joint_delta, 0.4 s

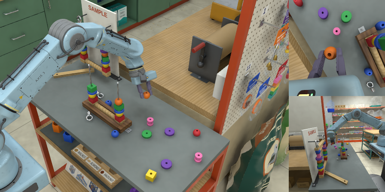R joints -2 57 -4 71 -49 74 -79, 673 -93 117, -13 -48 -87, -96 28 -1, 30. Torso joints 577. Camera -66 -765 963, 57 51 -65, 68 -73 2

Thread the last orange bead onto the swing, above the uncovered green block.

R436394507596484522496471
